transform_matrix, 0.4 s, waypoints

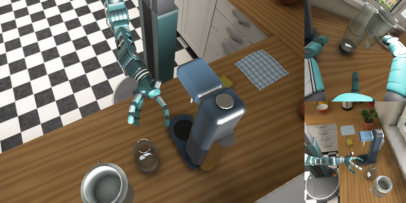R 191 522 991, 47 81 -34, 87 -50 0, 138, tips 0 -77 152, 67 39 152, -67 39 152. Camera 283 838 1693, -19 -47 -86, -90 44 -4
matrix: 0.173 0.867 0.468 0.191 0.296 -0.499 0.815 0.522 0.939 -0.003 -0.343 0.991; gripper: 0.138; thumb: 0.000 -0.077 0.152; index: 0.067 0.039 0.152; middle: -0.067 0.039 0.152

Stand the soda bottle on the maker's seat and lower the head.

matrix: 0.175 0.867 0.467 0.204 0.297 -0.498 0.815 0.543 0.939 -0.004 -0.345 0.984; gripper: 0.129; thumb: 0.000 -0.071 0.152; index: 0.063 0.037 0.152; middle: -0.063 0.037 0.152
